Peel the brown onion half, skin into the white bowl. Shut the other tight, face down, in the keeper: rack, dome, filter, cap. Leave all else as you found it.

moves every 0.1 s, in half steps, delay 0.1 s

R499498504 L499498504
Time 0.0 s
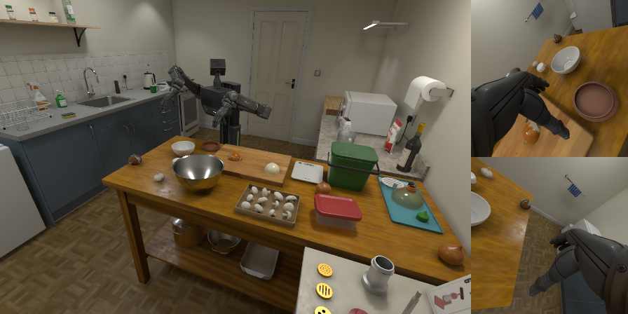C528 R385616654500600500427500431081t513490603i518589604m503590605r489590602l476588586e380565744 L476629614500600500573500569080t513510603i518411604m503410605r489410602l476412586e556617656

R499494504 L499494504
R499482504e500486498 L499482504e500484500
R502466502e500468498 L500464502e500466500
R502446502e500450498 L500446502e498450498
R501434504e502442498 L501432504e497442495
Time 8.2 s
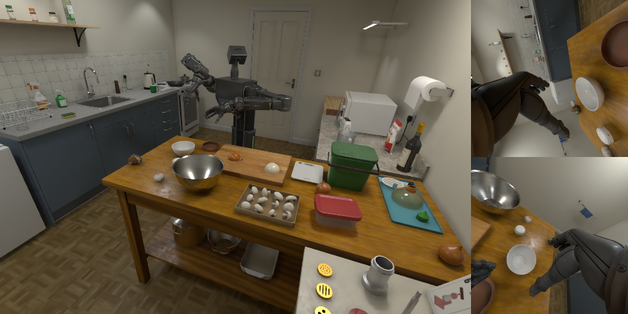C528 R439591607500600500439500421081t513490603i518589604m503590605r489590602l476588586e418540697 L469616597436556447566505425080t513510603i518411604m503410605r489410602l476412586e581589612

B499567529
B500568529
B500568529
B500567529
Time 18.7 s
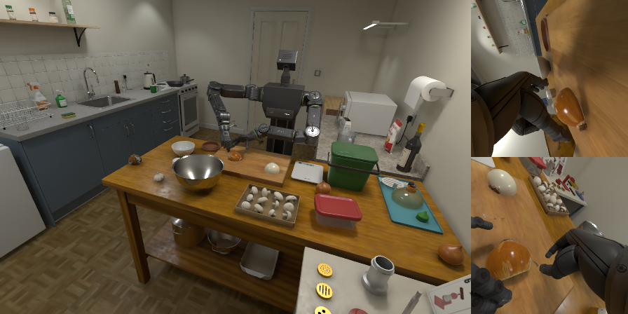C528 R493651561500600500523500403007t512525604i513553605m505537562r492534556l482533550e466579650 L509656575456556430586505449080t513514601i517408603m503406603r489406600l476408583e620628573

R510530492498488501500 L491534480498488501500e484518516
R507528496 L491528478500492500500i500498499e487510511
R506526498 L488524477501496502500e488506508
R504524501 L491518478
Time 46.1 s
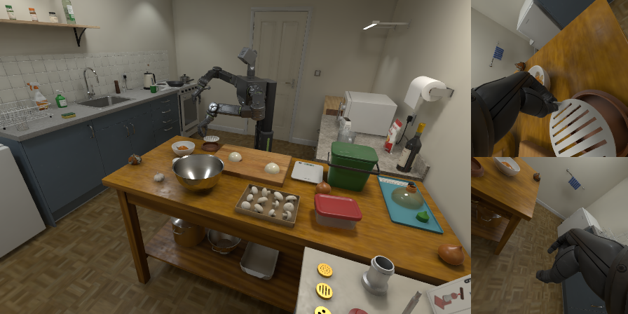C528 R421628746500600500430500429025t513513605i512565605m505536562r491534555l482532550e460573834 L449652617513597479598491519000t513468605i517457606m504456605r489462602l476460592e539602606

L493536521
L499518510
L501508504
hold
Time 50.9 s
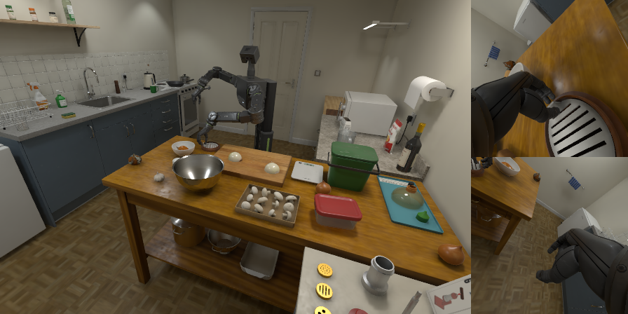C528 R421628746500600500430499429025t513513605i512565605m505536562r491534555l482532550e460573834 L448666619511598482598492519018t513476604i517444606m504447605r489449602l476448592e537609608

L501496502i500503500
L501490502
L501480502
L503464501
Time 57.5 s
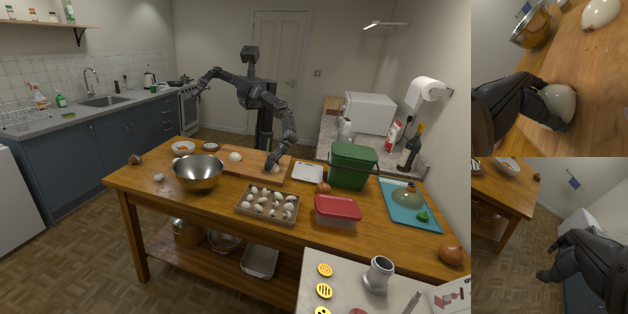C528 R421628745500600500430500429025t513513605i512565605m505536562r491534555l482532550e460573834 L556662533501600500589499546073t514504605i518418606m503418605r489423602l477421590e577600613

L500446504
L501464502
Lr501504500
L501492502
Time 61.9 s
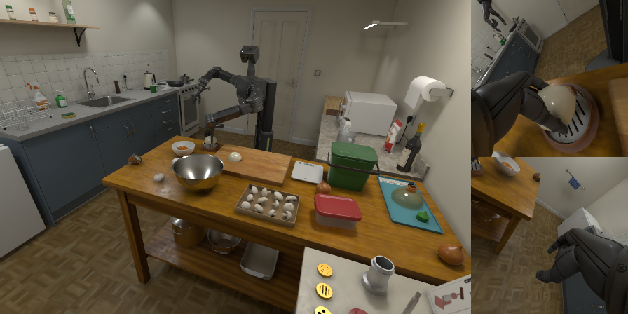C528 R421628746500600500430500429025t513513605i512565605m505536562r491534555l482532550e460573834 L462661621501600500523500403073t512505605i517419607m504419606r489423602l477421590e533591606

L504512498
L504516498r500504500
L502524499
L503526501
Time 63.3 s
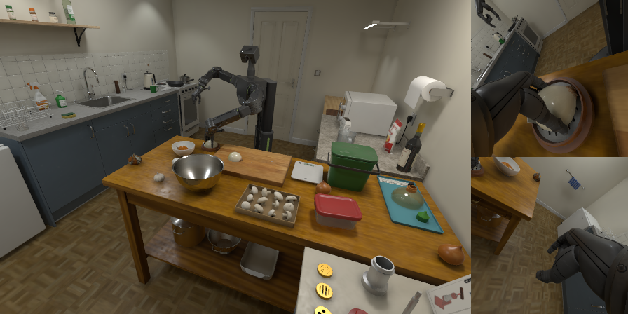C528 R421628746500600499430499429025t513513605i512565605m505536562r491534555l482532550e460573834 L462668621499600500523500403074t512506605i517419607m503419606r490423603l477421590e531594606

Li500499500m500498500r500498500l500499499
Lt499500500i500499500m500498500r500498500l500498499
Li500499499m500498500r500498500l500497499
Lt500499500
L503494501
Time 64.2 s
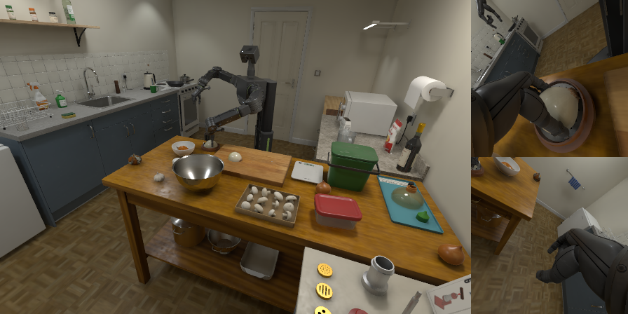C528 R421628746500600500430500429025t513513605i512565605m505536562r491534555l482532550e460573834 L462666620499600500523500403079t513509604i518419607m503416606r489420603l477418589e531593606

L528438521t500499500i500496499m500497500r500497500l500499500
L550438539t500501500i501495499m500496500r500492500l500497498
L570440553t500502499i501494498l500494497
L593448570r500494499
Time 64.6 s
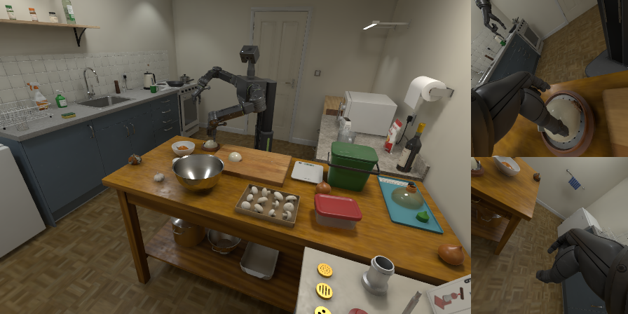C528 R421628746500600500430500429025t513513605i512565605m505536562r491534555l482532550e460573834 L467657624499600499523500403080t513508604i517416606m503413606r489415603l477417589e538590605

L608454582t500501500i500497499m500499499
L618464588t500501500l500499499
L619470590
L611478583e607516529
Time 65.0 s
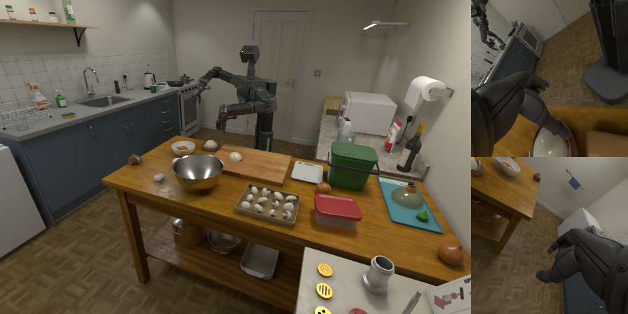C528 R421628746500600499430500429025t513513605i512565605m505536562r491534555l482532550e460573834 L487649639499600499523499403080t513510604i518412605m503411605r489411602l477414587e561590607

L597482575
L574488558
L552494542
L529498525
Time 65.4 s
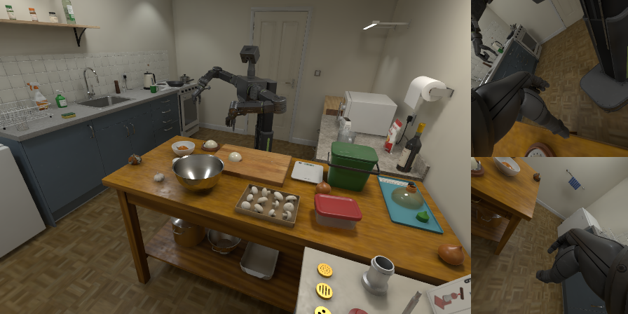C528 R421628746500600499430499429025t513513605i512565605m505536562r491534555l482532550e460573834 L499646649499600499523499403080t513510604i518412605m503411605r489411602l477416588e573592610

L515498510502500499500
L506498503
hold
hold
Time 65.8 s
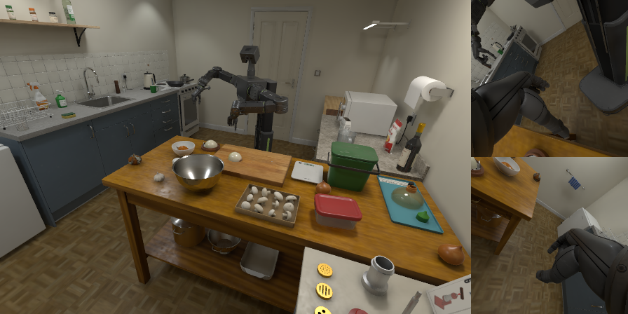C528 R421628746500600500430500429025t513513605i512565605m505536562r491534555l482532550e460573834 L502646651499600500523500403080t513510604i518412605m503411605r489411602l477416588e576593612

L501500502 B500501501
B501505507
B501514519
B502526533
B502537546
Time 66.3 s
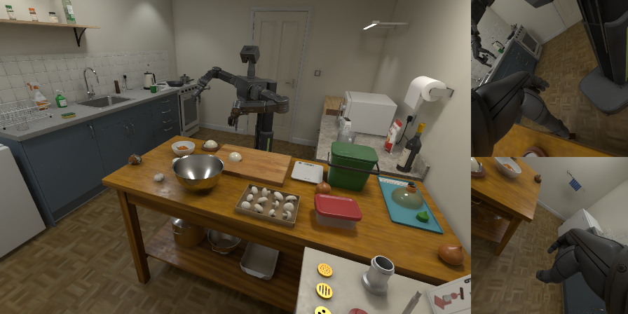C528 R421628742500600499432499427025t513513605i512565605m505536562r491534555l482532550e458573830 L504646649500600499525500403080t513509604i518412605m503411605r489411602l477416588e579593610

B503545558
B502552568
B502558575
B502561578
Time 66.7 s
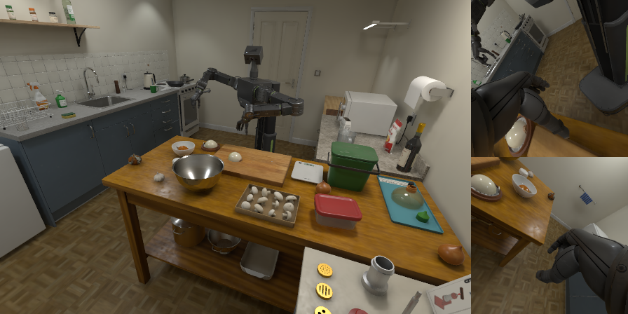C528 R426628704500600499444500417025t513513605i512565605m505536562r491534555l482532550e449573798 L522647625500600500540500408080t513509604i518412605m503411605r489411602l477416588e603593600

B502561580
B502560579
B502558575
B502553568
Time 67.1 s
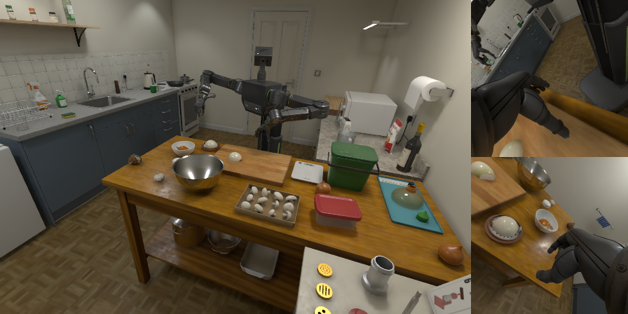C528 R443628654500600500464500407025t513513605i512565605m505536562r491534555l482532550e445573751 L555647598499600500560500420080t513509604i518412605m503411605r489411602l477416588e639593592

B502545559
B502536547
B502526534
B501516520
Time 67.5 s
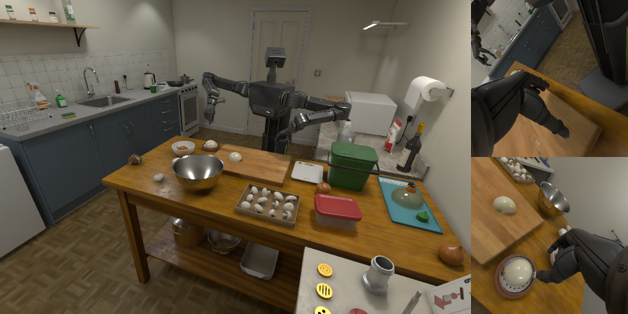C528 R465628619500600500480500402025t513513605i512565605m505536562r491534555l482532550e449573715 L585647583499600500573501431080t513510604i518412605m503411605r489411602l477416588e667593592

B501506508
B500501502
B500501502
B500503504
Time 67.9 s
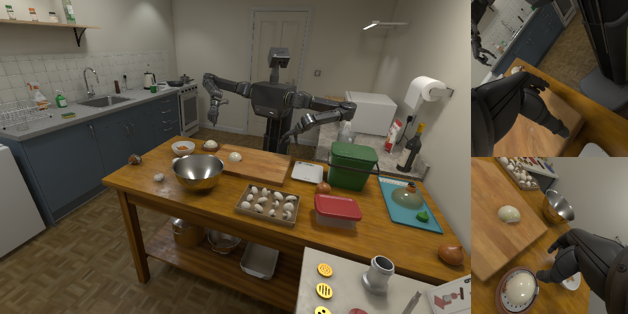C528 R469628612500600500484500401025t513513605i512565605m505536562r491534555l482532550e451573708 L590646581499600500575500434080t513509604i518412605m503411605r489411602l477416588e673593592

B501504505
B501505506
B501506508
B501507509
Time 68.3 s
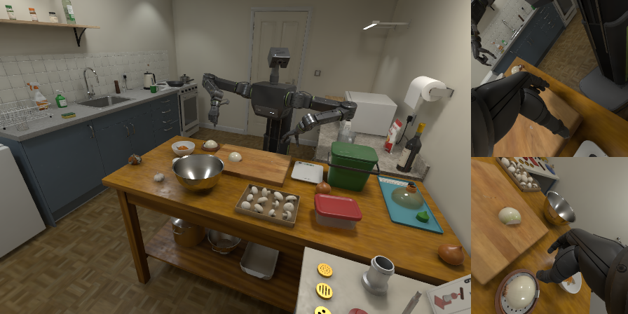C528 R471628610500600499485499401025t513513605i512565605m505536562r491534555l482532550e451573704 L593646580499600500576500435080t513509604i518412605m503411605r489411602l477416588e675593592

B501508510
B501509511
B500509512
B501510513
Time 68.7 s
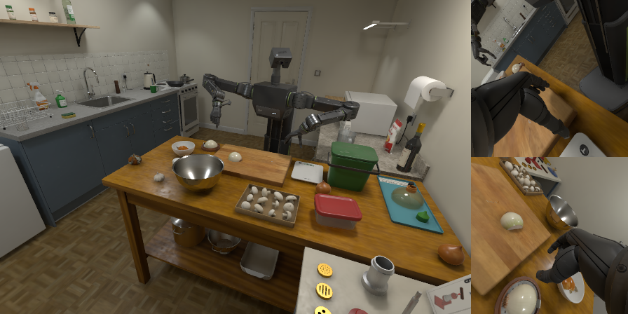C528 R475628605500600499488499401025t513513605i512565605m505536562r491534555l482532550e453573699 L597646579500600500578500437080t513509604i518412605m503411605r489411602l477416588e680593593

B501510514
B501511514
B501511514
B501511514
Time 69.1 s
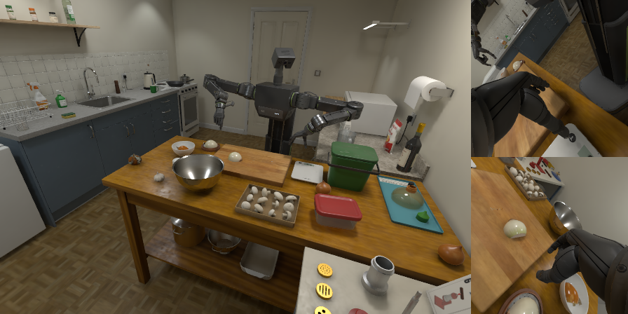C528 R481628598500600499492499400025t513513605i512565605m505536562r491534555l482532550e455573691 L604646576500600500580500440080t513509604i518412605m503411605r489411602l477416588e686593594

B501511515
B501512515
B501512515
B501511514
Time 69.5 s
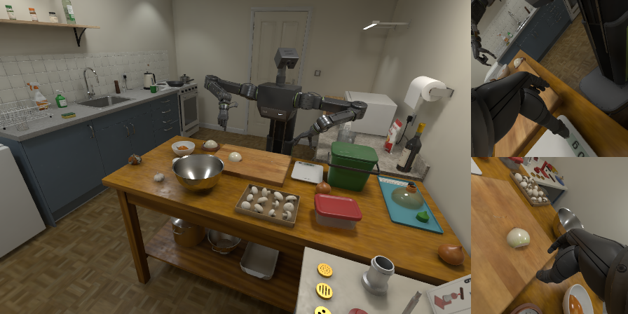C528 R489628590500600499496499400025t513513605i512565605m505536562r491534555l482532550e459573680 L613646574500600499583500444080t513509604i518412605m503411605r489411602l477416588e695593596

B501510514
B501510513
B501510513
B501509512
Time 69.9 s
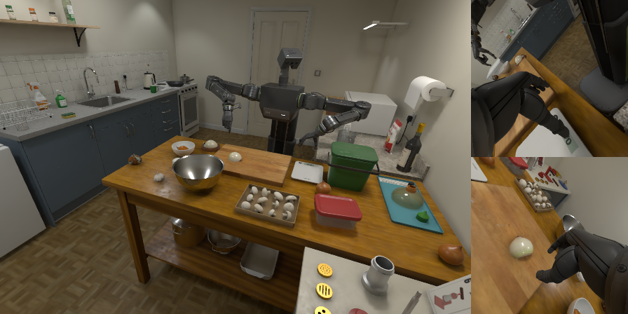C528 R495628584500600500500500400025t513513605i512565605m505536562r491534555l482532550e461573675 L619646573500600500585500447080t513509604i518412605m503411605r489411602l477416588e699593597

B501508511
B500507509
B500507508
B501506507
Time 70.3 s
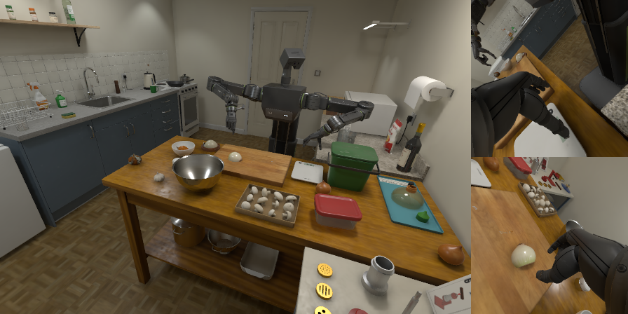C528 R500628579500600500503500400025t513513605i512565605m505536562r491534555l482532550e464573669 L625646572500600500586500449080t513510604i518412605m503411605r489411602l477416588e704593598

B501505506
B500503505
hold
B500501502
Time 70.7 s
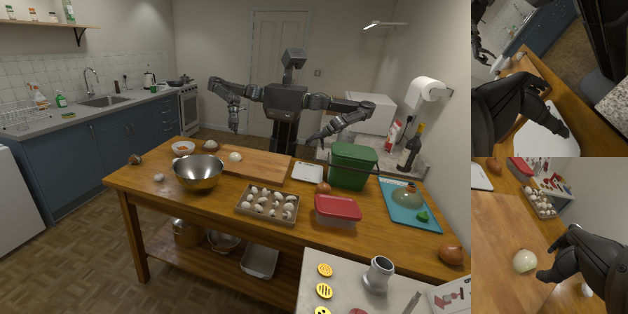C528 R504628576500600500505500400025t513513605i512565605m505536562r491534555l482532550e466573665 L628647571500600500587500451080t513509604i518412605m503411605r489411602l477416588e707593599

hold
hold
B500501501
B501502503
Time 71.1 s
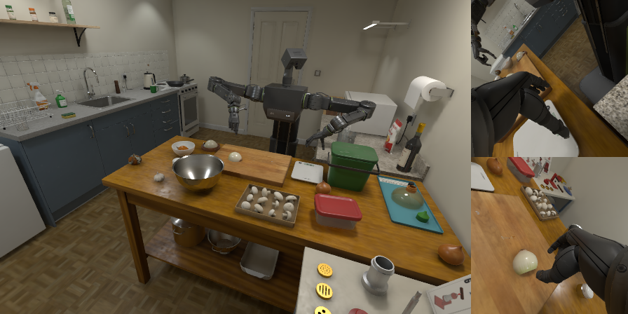C528 R504628576500600499505499400025t513513605i512565605m505536562r491534555l482532550e466573665 L629646571500600499587500451080t513509604i518412605m503411605r489411602l477416588e708593599

B501503504
B500503504
B500504504
B500504505
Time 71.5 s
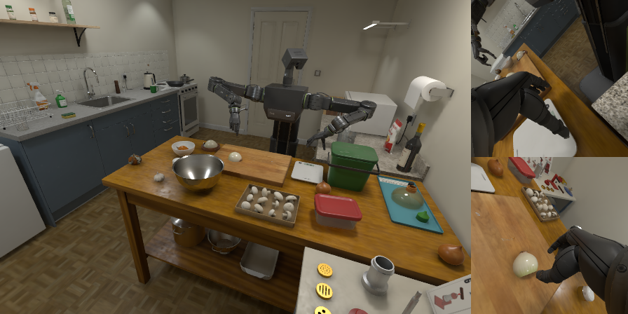C528 R506628574500600500506500400025t513513605i512565605m505536562r491534555l482532550e467573663 L630646571500600500588500452080t513509604i518412605m503411605r489411602l477416588e709593600

B501505506
B500505506
B501505507
B501505507
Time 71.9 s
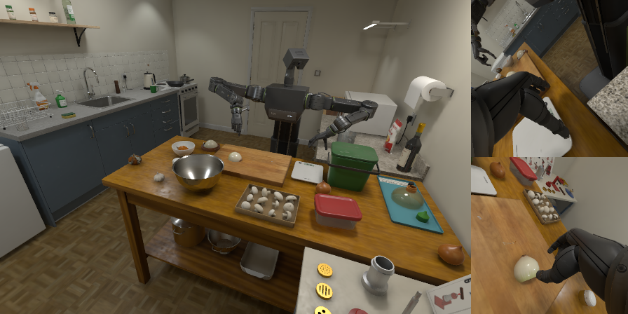C528 R509628572500600499508499400025t513513605i512565605m505536562r491534555l482532550e468573660 L633646570500600499589500453080t513509604i518412605m503411605r489411602l477416588e712593601

B501505507
B500506507
B500506508
B499499498
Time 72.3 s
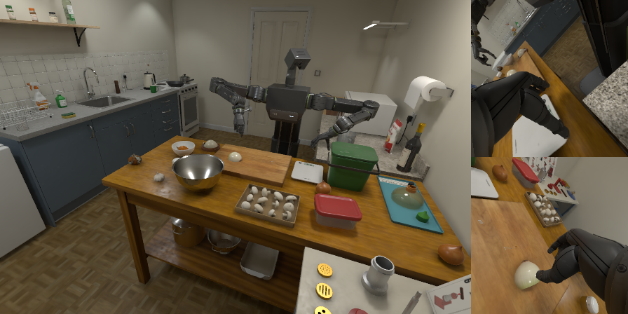C528 R512628569500600500510500400025t513513605i512565605m505536562r491534555l482532550e470573656 L637647570500600500589500455080t513510604i518412605m503411605r489411602l477416588e714593602

B495494488
B493490482
hold
hold
